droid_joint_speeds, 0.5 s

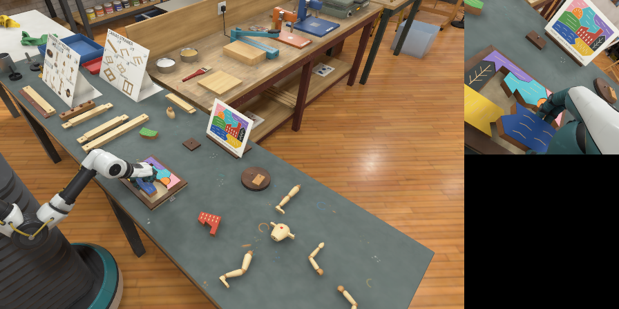R joints 10 22 107 20 -78 5, 487 -331 956, 0 0 -100, 100 2 0, 40, tips 15 19 124, 24 74 125, 6 74 125, -10 43 56, -22 42 51. Torso joints 453. Base. Camera 178 -1117 1887, 51 49 -71, 70 -72 0

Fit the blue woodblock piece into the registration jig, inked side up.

[-0.02, -0.02, -0.04, -0.01, 0.06, -0.02, 0.73, 0.000, 0.000, 0.000, 0.000, 0.000, 0.000, 0.000, 0.000, 0.000, 0.000, 0.000, 0.000, 0.000, 0.000, 0.000, 0.000, 0.000, 0.000, 0.000]
